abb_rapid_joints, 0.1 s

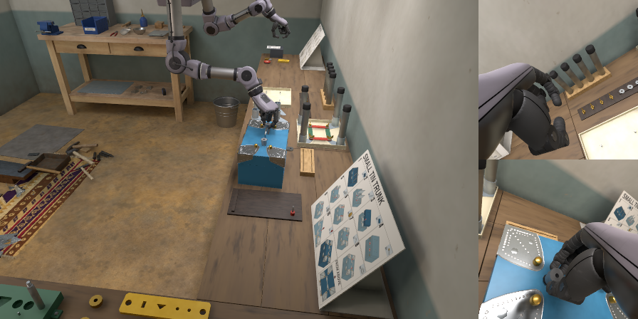R joints -6 9 93 -10 -55 35, 444 -373 976, 0 1 -100, 89 -46 -1, 16, tips 14 29 125, 22 60 125, 5 60 125, -12 43 56, -28 40 50. L joints -3 24 123 15 -79 17, 461 360 1163, 5 0 -100, -100 -8 -5, 7, tips 15 -31 108, 22 -62 109, 5 -43 74, -11 -40 66, -27 -38 59. Torso joints 717. Base. Camera 491 -1648 1623, -11 83 -55, 99 14 0
T_ROB_R: MoveAbsJ [-5.6,9.4,92.5,-10.0,-55.0,34.8], vmax, fine, tool0;
T_ROB_R: g_MoveTo 16.3;
T_ROB_R: Set_thumb [13.8,28.8,124.5];
T_ROB_R: Set_index [21.6,59.7,125.1];
T_ROB_R: Set_middle [5.0,60.3,125.2];
T_ROB_R: Set_ring [-11.8,43.2,55.5];
T_ROB_R: Set_little [-27.8,40.2,50.4];
T_ROB_L: MoveAbsJ [-2.8,23.8,123.0,14.6,-79.1,17.2], vmax, fine, tool0;
T_ROB_L: g_MoveTo 7.2;
T_ROB_L: Set_thumb [15.2,-30.6,108.1];
T_ROB_L: Set_index [22.3,-62.4,109.4];
T_ROB_L: Set_middle [5.0,-43.2,74.0];
T_ROB_L: Set_ring [-11.3,-40.3,65.8];
T_ROB_L: Set_little [-27.1,-37.9,59.4];
Set_torso [716.7];
Set_base [0.0,0.0,0.0];

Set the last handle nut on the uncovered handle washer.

T_ROB_R: MoveAbsJ [-1.4,3.5,86.2,-28.6,-63.8,61.1], vmax, fine, tool0;
T_ROB_R: g_MoveTo 1.4;
T_ROB_R: Set_thumb [15.8,48.1,118.7];
T_ROB_R: Set_index [20.7,52.8,122.9];
T_ROB_R: Set_middle [5.0,50.6,121.1];
T_ROB_R: Set_ring [-11.6,42.4,56.0];
T_ROB_R: Set_little [-27.3,39.5,50.9];
T_ROB_L: MoveAbsJ [-2.7,23.7,123.0,14.7,-79.1,17.2], vmax, fine, tool0;
T_ROB_L: g_MoveTo 7.4;
T_ROB_L: Set_thumb [15.3,-31.3,108.1];
T_ROB_L: Set_index [22.5,-62.6,109.4];
T_ROB_L: Set_middle [5.0,-43.5,73.5];
T_ROB_L: Set_ring [-11.5,-40.2,65.3];
T_ROB_L: Set_little [-27.2,-37.9,59.5];
